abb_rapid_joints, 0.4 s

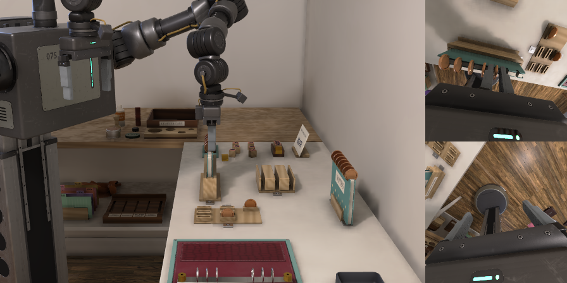R joints 135 28 -90 131 -77 44 -162, 352 -160 343, 0 0 -100, 0 -100 0, 110. L joints 116 26 -119 119 -64 12 -149, 463 194 138, 0 0 -100, 53 -85 0, 13. Torso joints 689. Camera 1223 -1036 570, -50 82 -28, 85 52 0
T_ROB_R: MoveAbsJ [135.2,27.9,-90.0,130.7,-77.4,43.7,-162.1], vmax, fine, tool0;
T_ROB_R: g_MoveTo 110.0;
T_ROB_L: MoveAbsJ [116.0,26.1,-119.4,119.0,-64.0,12.0,-148.6], vmax, fine, tool0;
T_ROB_L: g_MoveTo 13.2;
Set_torso [689.3];

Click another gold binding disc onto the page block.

T_ROB_R: MoveAbsJ [135.1,28.0,-90.2,130.5,-77.5,43.6,-162.4], vmax, fine, tool0;
T_ROB_L: MoveAbsJ [118.7,22.9,-117.2,113.3,-65.7,18.1,-150.3], vmax, fine, tool0;
